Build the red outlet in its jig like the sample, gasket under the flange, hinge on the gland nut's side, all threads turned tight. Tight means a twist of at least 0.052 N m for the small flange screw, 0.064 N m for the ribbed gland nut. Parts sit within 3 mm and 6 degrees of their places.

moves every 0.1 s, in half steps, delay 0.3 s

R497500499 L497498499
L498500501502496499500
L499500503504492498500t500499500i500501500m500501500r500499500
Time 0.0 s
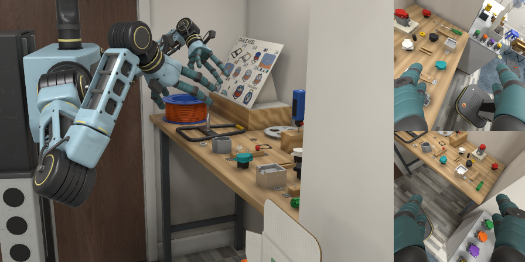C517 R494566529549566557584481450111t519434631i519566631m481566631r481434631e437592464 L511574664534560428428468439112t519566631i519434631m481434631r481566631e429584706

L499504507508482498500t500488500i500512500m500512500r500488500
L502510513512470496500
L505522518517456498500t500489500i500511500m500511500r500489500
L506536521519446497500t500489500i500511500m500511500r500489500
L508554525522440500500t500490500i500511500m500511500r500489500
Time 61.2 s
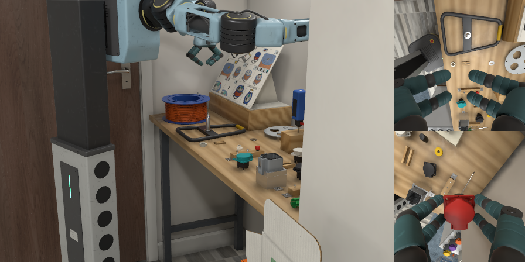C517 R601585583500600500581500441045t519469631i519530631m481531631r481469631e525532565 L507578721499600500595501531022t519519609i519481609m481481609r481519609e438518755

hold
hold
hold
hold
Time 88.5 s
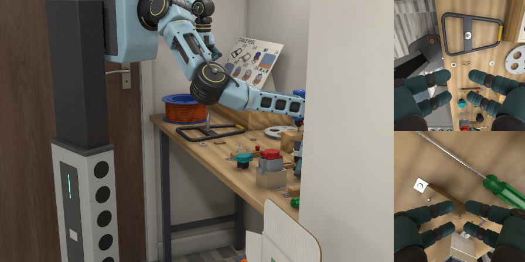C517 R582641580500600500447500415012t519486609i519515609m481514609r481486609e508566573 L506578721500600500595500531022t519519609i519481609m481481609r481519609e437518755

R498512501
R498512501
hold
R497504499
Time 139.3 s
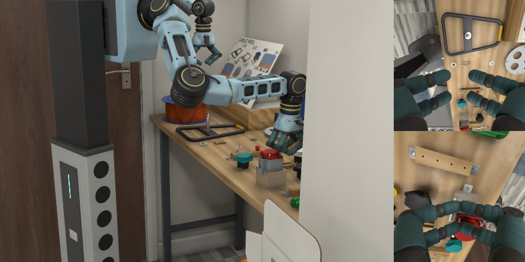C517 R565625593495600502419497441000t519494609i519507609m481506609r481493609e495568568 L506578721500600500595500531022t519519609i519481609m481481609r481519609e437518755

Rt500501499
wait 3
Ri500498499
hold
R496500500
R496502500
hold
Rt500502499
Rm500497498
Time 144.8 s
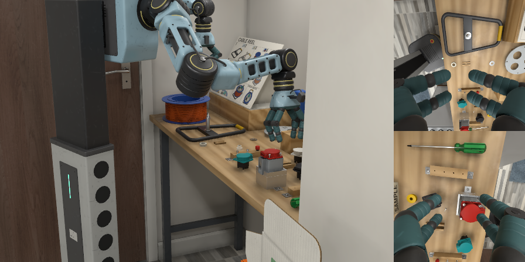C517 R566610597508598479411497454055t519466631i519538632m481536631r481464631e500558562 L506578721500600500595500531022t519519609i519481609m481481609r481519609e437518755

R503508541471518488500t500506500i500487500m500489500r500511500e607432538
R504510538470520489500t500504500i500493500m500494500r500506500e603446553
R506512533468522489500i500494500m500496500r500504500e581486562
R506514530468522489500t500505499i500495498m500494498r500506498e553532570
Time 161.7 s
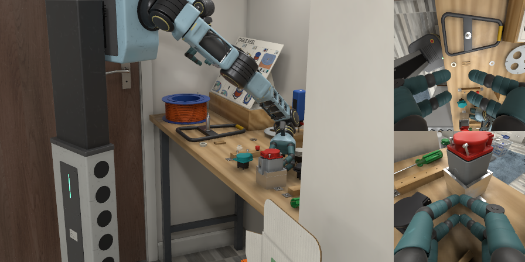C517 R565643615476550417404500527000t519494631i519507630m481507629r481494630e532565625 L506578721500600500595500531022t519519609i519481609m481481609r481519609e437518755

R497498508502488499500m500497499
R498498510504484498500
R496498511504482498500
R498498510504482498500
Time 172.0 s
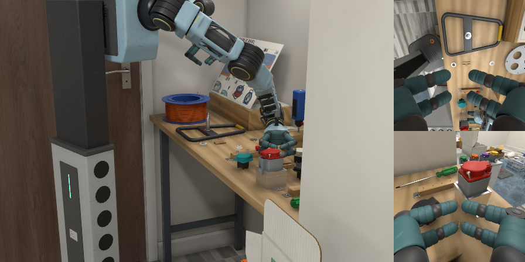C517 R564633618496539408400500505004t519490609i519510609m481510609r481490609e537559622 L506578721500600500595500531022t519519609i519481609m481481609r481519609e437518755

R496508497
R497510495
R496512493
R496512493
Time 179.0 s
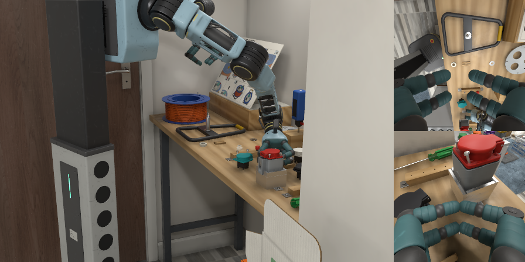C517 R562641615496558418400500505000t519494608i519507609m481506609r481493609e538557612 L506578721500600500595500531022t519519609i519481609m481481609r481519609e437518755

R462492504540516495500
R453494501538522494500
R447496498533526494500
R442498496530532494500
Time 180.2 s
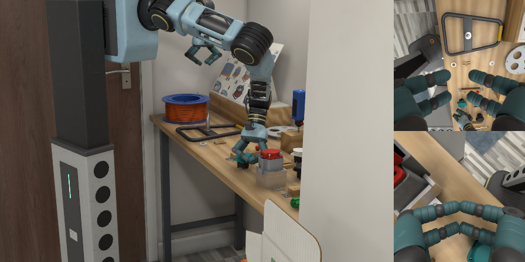C517 R540641617481589458409500542000t519494608i519507609m481506609r481493609e537542584 L506578721500600500595500531022t519519609i519481609m481481609r481519609e437518755

R455516505490524507500
R464518505490520507500
R471516504492516506500
R480514501
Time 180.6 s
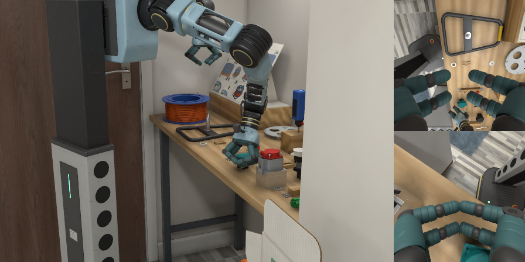C517 R532644616472587459418499557000t519494608i519507609m481506609r481493609e536543584 L506578721500600500595500531022t519519609i519481609m481481609r481519609e437518755

R487512500496506502500
R493512499
R496510500
hold
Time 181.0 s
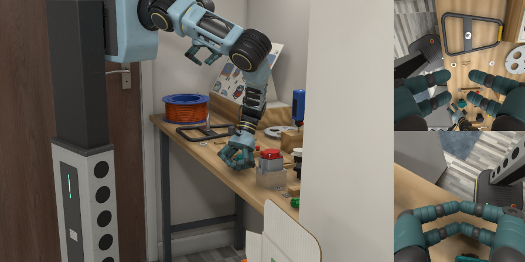C517 R527646617465584458423499563000t519494608i519507609m481506609r481493609e536546586 L506578721500600500595500531022t519519609i519481609m481481609r481519609e437518755

R498502501t500500499
hold
Ri500499499
Rt500501500i500499499
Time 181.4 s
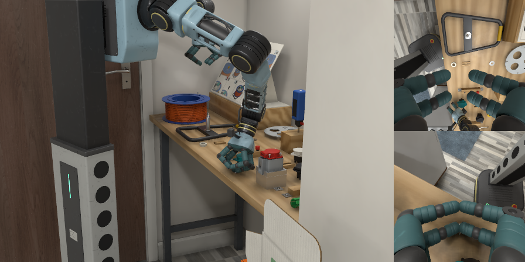C517 R527648617465584458423500564000t519494608i519507609m481506609r481493609e536548587 L506578721500600500595500531022t519519609i519481609m481481609r481519609e437518755

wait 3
Ri500498499m500498498r500502498
R500500500
hold
hold
Rm500498499
hold
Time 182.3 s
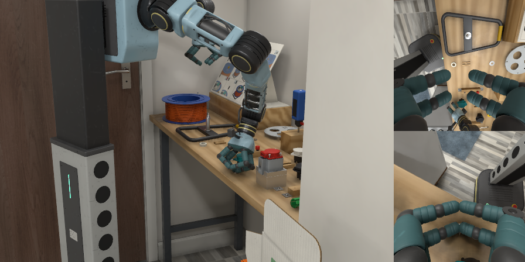C517 R527648617465584458423500564000t519493608i519507608m481506609r481493609e536548587 L506578721500600500595500531022t519519609i519481609m481481609r481519609e437518755

hold
hold
hold
hold
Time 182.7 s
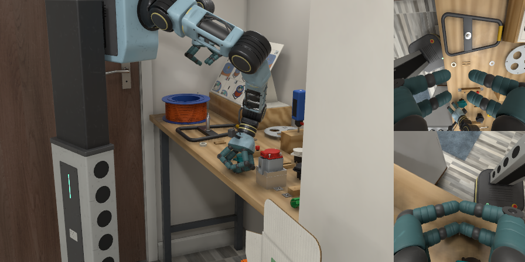C517 R527648617465584458423500564000t519493608i519507608m481506609r481493609e536548587 L506578721500600500595500531022t519519609i519481609m481481609r481519609e437518755

Rt500499500i500500499m500500499r500501499
Rt500496500i500503500m500503500r500497500
Rt500494500i500506500m500506500r500494500
Ri500505501
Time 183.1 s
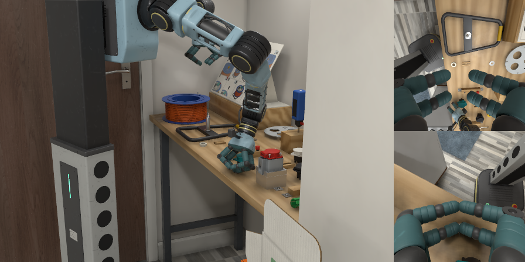C517 R527648617465584458423500564000t519493608i519507608m481507609r481493609e536548587 L506578721500600500595500531022t519519609i519481609m481481609r481519609e437518755

hold
hold
hold
hold
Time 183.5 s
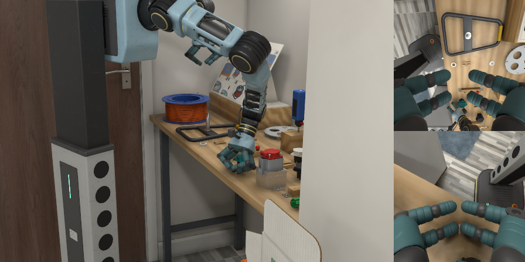C517 R527648617465584458423500564006t519488609i519511609m481511609r481489609e536548587 L506578721500600500595500531022t519519609i519481609m481481609r481519609e437518755

R497496499
R497492499
R496484497502498499500
R496474496504494496500
R495462494510486493500
R496454493514480488500
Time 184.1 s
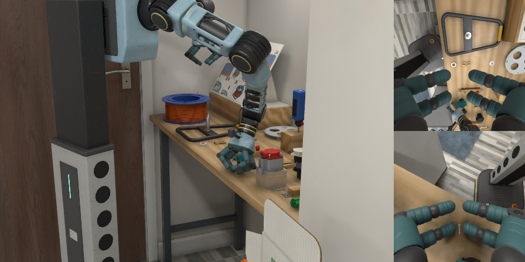C517 R527648617465584458423500564008t519487609i519512609m481512609r481487609e536548587 L506578721500600500595500531022t519519609i519481609m481481609r481519609e437518755

R496456493515478490500
R497462495513482491500
R496476496508488494500
hold
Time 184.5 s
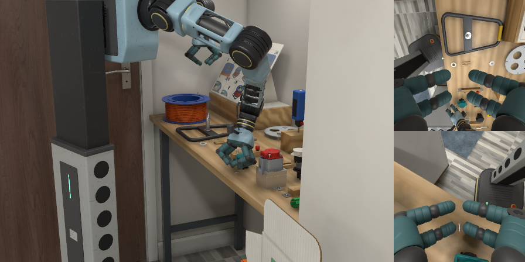C517 R527644616469586459421500561008t519487609i519512609m481512609r481487609e536543583 L506578721500600500595500531022t519519609i519481609m481481609r481519609e437518755

R497494499
hold
hold
hold
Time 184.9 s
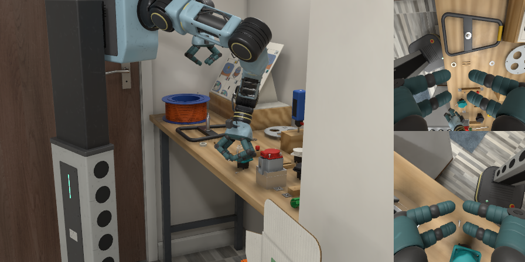C517 R527639616477590463415500553008t519487609i519512609m481513609r481487609e535538579 L506578721500600500595500531022t519519609i519481609m481481609r481519609e437518755

R497486499
R497470499
R498438501
R498408501
R497380499
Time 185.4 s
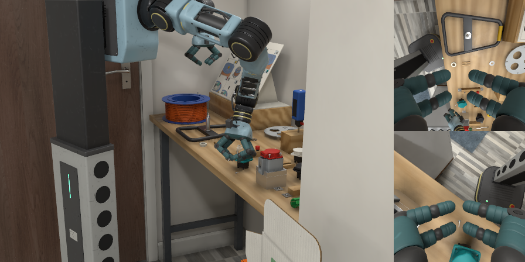C517 R527638616477590463415500553008t519487609i519512609m481513609r481487609e535538579 L506578721500600500595500531022t519519609i519481609m481481609r481519609e437518755

R497364499
R495360498
R496368500
R496394500
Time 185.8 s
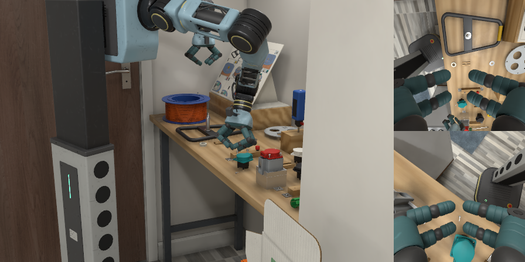C517 R528627616478590463415500553008t519487609i519512609m481513609r481487609e534531575 L506578721500600500595500531022t519519609i519481609m481481609r481519609e437518755

R497422499
R497454499
hold
hold
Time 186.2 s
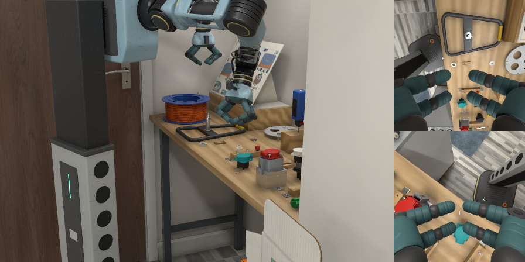C517 R527607616478590463415500552008t519487609i519512609m481513609r481487609e530521569 L506578721500600500595500531022t519519609i519481609m481481609r481519609e437518755

hold
hold
hold
B500497494
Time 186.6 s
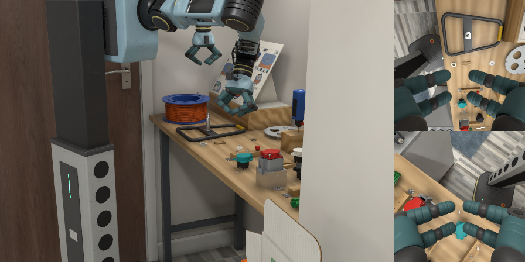C517 R527601616477590463415500553008t519487609i519512609m481513609r481487609e528518568 L506578721500600500595500531022t519519609i519481609m481481609r481519609e437518755

B500492485
B499486472
B499480461
B498474450
B498469442
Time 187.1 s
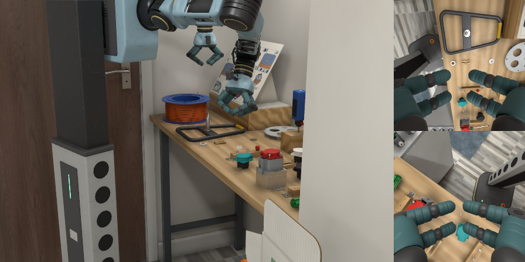C517 R527601613477590463416500554008t519487609i519512609m481513609r481487609e528518565 L508578719500600500596500529022t519519609i519481609m481481609r481519609e440518754

B497465434
B497462427
B496459421
B496457417
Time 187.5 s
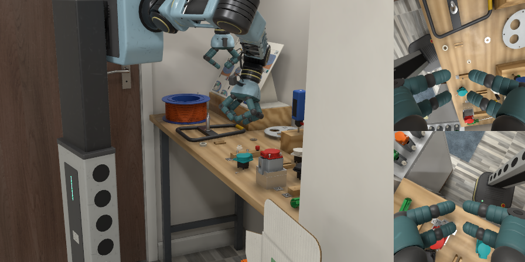C517 R529601589471590467425500566008t519487609i519512609m481513609r481487609e523518545 L526578696500600500599500514022t519519609i519481609m481481609r481519609e461518743

B495456416
B495456416
B496457418
B496459420
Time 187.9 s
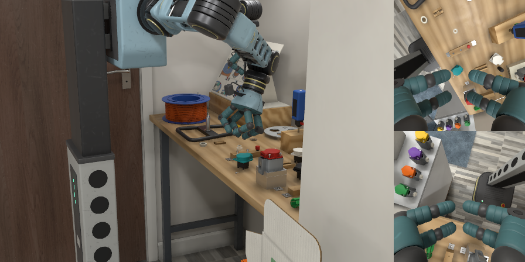C517 R524601553464590475442500581008t519487609i519512609m481513609r481487609e508518513 L545578659500600500600500491022t519519609i519481609m481481609r481519609e491518720

B497462425
R497498504500500500500 B497465432
B498469441
R497498504 B498473450
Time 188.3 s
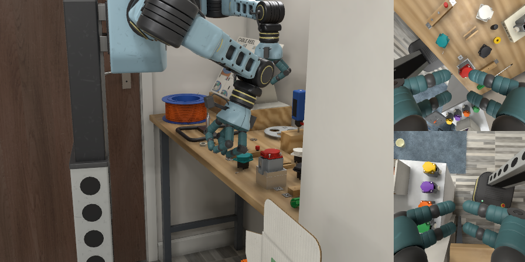C517 R510601519460590484462500593008t519487609i519512609m481513609r481487609e486518483 L555578617500600501595500469022t519519609i519481609m481481609r481519609e517518689

B498479459
B499485470
B500491482
hold
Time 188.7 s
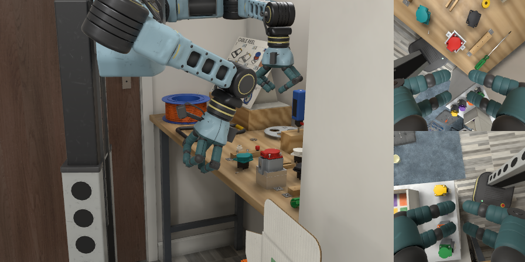C517 R496601497457590491478500598008t519487609i519512609m481513609r481487609e465518465 L556578586500600501589500454022t519519609i519481609m481481609r481519609e531518662

hold
hold
hold
hold
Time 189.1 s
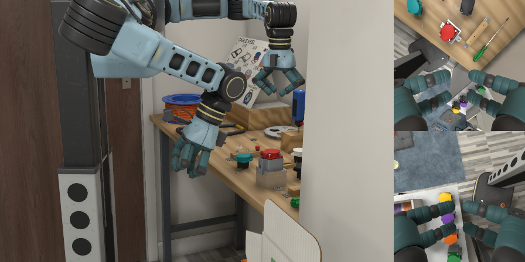C517 R491601492457590493482500598008t519487609i519512609m481513609r481487609e457518460 L556578578500600501586500450022t519519609i519481609m481481609r481519609e535518652

hold
hold
hold
hold
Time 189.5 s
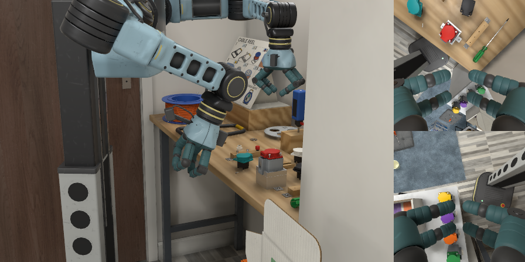C517 R492601492457590492482500598008t519487609i519512609m481513609r481487609e457518460 L556578579500600500586500450022t519519609i519481609m481481609r481519609e535518652

hold
hold
L496494504505500497500t500498500i500502500m500502500r500498500
L491488509512502492500t500495500i500505500m500505500r500495500
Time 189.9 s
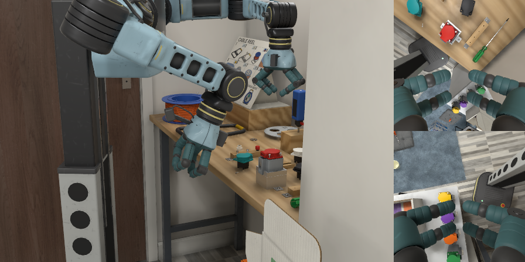C517 R492601492457590492482500598008t519487609i519512609m481513609r481487609e457518460 L556578579500600500586500450022t519519609i519481609m481481609r481519609e535518652

L482480522525504483500
L470476538537506477500t500495500i500505500m500505500r500495500
L455482561549508468500i500502500r500498500
L441494579556508465500t500498499i500503499m500503499r500497499
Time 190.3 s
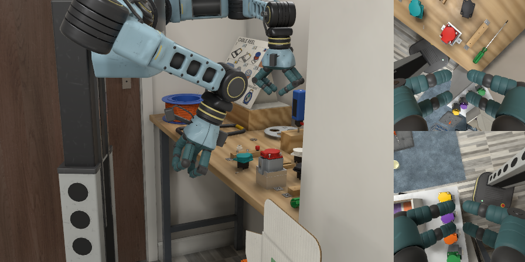C517 R492601492457590492482500598008t519487609i519512609m481513609r481487609e457518460 L555577579501600502586500450019t519517609i519483609m481482609r481517609e535517652

L433516594555508463500t500498500i500502500m500502500r500498500e493452481
L428538601554508464500t500499499i500502499m500502499r500497499e493460472
L431560602551508468500t500500501i500500501m500500501r500500501e492462457
L433580599547506469500t500499499i500502499m500502499r500498499e494478445
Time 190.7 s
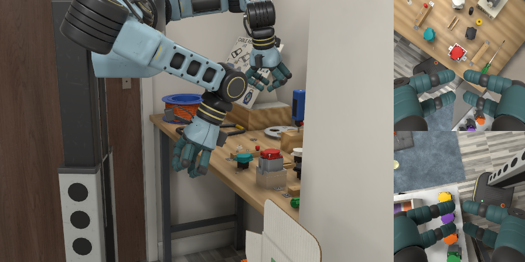C517 R492601492457590492482500598008t519487609i519512609m481513609r481487609e457518460 L549575588518595527584499446009t519513609i519487609m481487609r481513609e535511649

L440596591542506472500t500500501i500500501m500500501r500500501e497512428
L446610579538506474500t500498499i500502499m500502499r500498499e500542420
L454622568535506476500t500500501i500500501m500500501r500500501e500574415
Re503498501 L460630558531506477500e494602418
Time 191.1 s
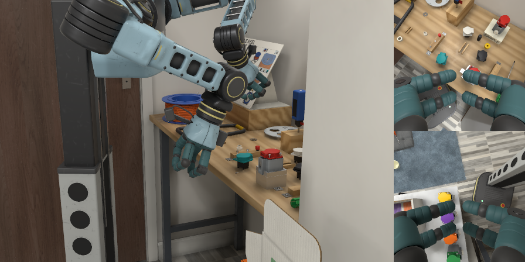C517 R492601492457590492482500598008t519487609i519512609m481513609r481487609e457518460 L539584603535580549582499442007t519512609i519489608m481489609r481511609e534505645

L465638547528504479500e488626428
L472642537524504481500e477642437
L478644527522504482500e469656460
L483642520520506483500e457666481
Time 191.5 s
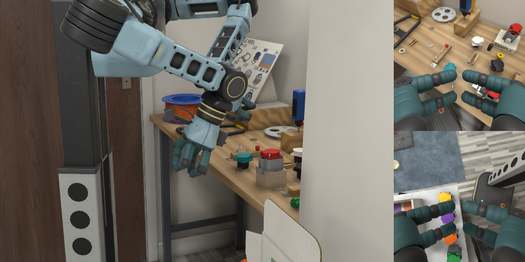C517 R492601492457590492482500598008t519487609i519512609m481513609r481487609e457518460 L533602614546563562580500440006t519511609i519489609m481489609r481511609e534514632

L488632517517506485500e452658502
L493618517512504489500e447640515
L500596518507502492500e455608523
L505574520504502496500e464578527
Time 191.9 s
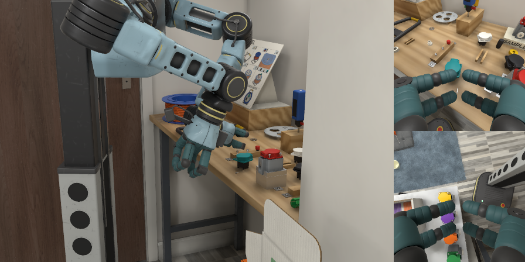C517 R492601492457590492482500598008t519487609i519512609m481513609r481487609e457518460 L530624618553550569579500439006t519511609i519489609m481489609r481511609e530537624

L508552521e478550522
L509536518
L506522512
L505512509
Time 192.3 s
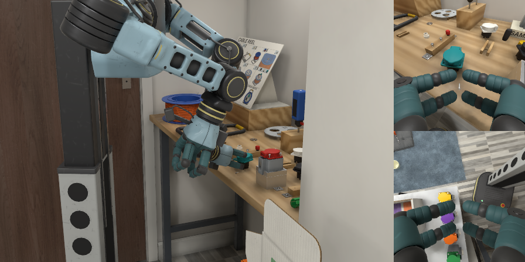C517 R492601492457590492482500598008t519487609i519512609m481513609r481487609e457518460 L530639620556544571578500438006t519511609i519489609m481489609r481511609e523556627

hold
hold
hold
hold
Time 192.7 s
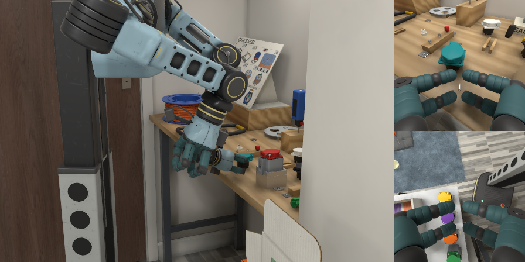C517 R492601492457590492482500598008t519487609i519512609m481513609r481487609e457518460 L531642622556543570578500438006t519511609i519489609m481489609r481511609e521560628

L499502503
L502504504
L503506505
L506510508500502500500
L506510508
L506510508e495510512
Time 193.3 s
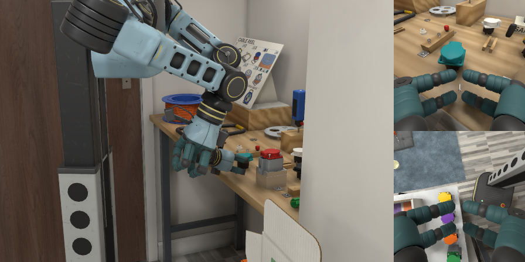C517 R492601492457590492482500598008t519487609i519512609m481513609r481487609e457518460 L532643622556544570578500437006t519511609i519489609m481489609r481511609e521560629

L504508507e494512514
L501508506e493514517
hold
L499504503
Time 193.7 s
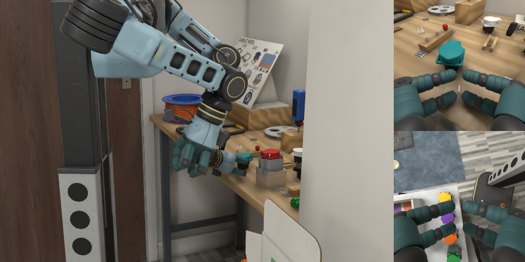C517 R492601492457590492482500598008t519487609i519512609m481513609r481487609e457518460 L533644623557544570578500437006t519511609i519489609m481489609r481511609e520561629

hold
hold
hold
hold
